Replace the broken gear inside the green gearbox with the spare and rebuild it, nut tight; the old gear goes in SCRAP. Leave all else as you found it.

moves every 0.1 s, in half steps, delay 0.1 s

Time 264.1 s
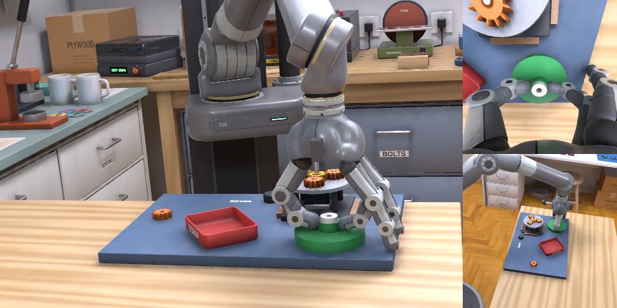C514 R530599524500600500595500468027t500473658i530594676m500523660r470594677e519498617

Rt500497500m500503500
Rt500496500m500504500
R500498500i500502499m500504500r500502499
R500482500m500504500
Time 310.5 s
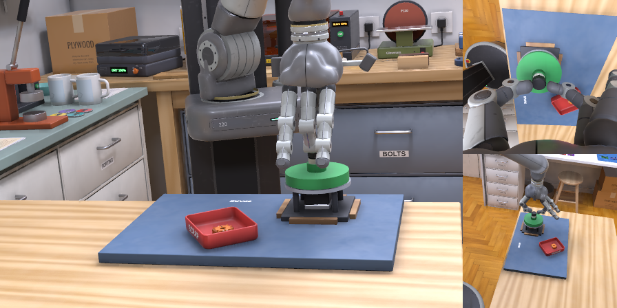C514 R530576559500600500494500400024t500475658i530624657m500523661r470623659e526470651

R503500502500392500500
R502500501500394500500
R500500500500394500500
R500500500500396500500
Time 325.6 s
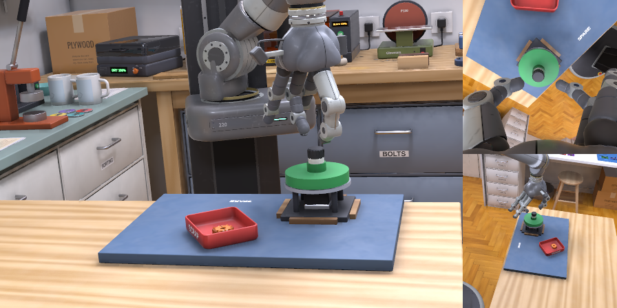C514 R530567561500600499465501594059t500458666i530622659m500541669r470622660e556486655

R491430535i500502498r500503497
R490454534i500504496
R492478526t500499500
R497494512i500504496r500505496
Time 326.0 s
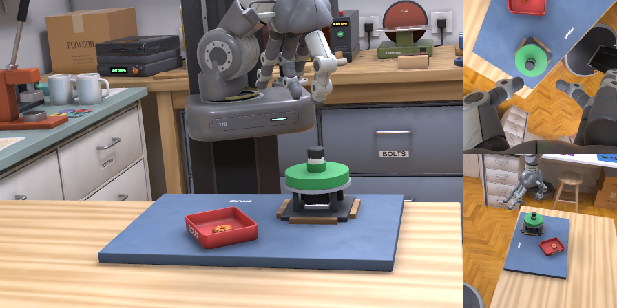C514 R528555568500600499465501594060t500458667i530622660m500541669r470621660e552478663

Ri500504496
Rr500503497
hold
hold
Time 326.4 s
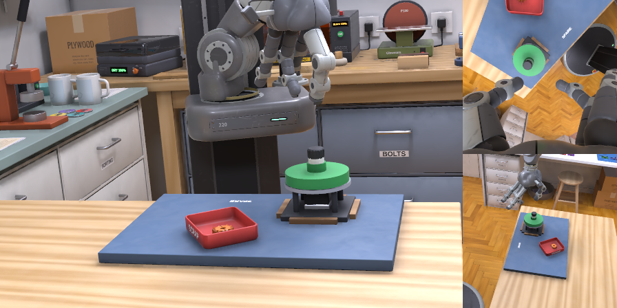C514 R528554569500600500465500594061t500457667i530622660m500541669r470625657e551477664

hold
hold
hold
hold
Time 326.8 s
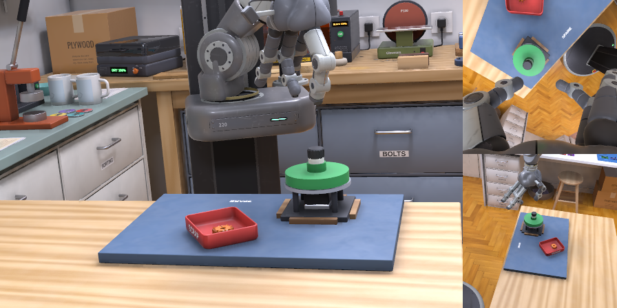C514 R528554569500600500465500594061t500457667i530622660m500541669r470625657e551477664

hold
hold
hold
hold
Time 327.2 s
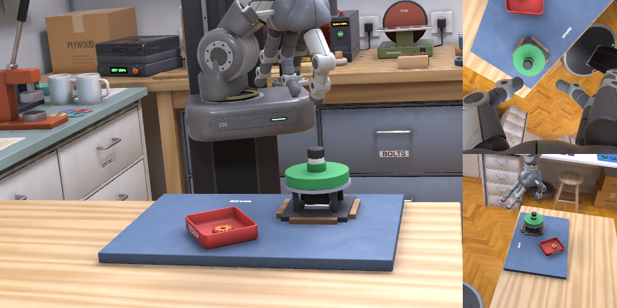C514 R528554569500600500465500594061t500457667i530622660m500541669r470625657e551477664

done
